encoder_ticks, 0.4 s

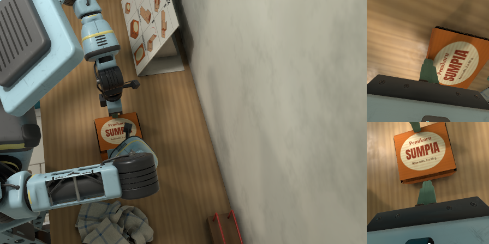R joints 126 14 -145 114 -121 6 33, 389 -22 857, 3 53 -85, 100 -5 0, 0. L joints 115 31 -126 114 -100 58 81, 397 145 848, 1 0 -100, -7 -100 0, 0. Torso joints 466. Base. Camera 246 -793 2281, 22 49 -84, 95 -30 7
3485,2209,396,3343,668,2120,2420,0,3361,2396,617,3350,914,2709,2968,0,466,0,0,2048

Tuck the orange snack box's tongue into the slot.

3449,2257,449,3342,643,2114,2404,0,3355,2394,616,3345,912,2705,2967,0,466,0,0,2048
